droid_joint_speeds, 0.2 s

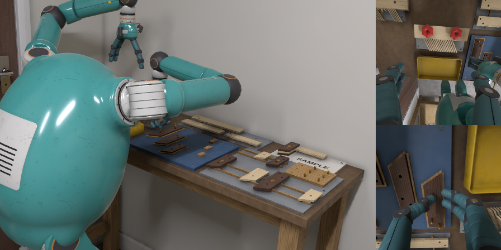R joints 104 36 -66 106 88 -98 3, 414 10 36, -1 -2 -100, 2 100 -2, 10, tips 0 -14 145, 12 14 146, -12 14 147. L joints 123 74 -65 106 -65 106 -25, 438 198 236, 0 0 -100, 0 -100 0, 126, tips 0 75 145, 12 -74 147, -12 -74 147. Torso joints 415. Base. Camera -848 -1064 640, 75 56 -34, 61 -79 5

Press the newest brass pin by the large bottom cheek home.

[0.03, 0.27, 0.17, 0.17, 0.19, -0.11, -0.07, 0.87, 0.000, -0.006, 0.006, 0.000, 0.000, 0.000, 0.000, 0.000, 0.000, 0.01, -0.01, 0.00, 0.02, 0.01, 0.00, 0.03, 0.00, 0.000, 0.000, 0.000, 0.000, 0.000, 0.000, 0.000, 0.000, 0.000, 0.001, 0.000, 0.000, 0.00]
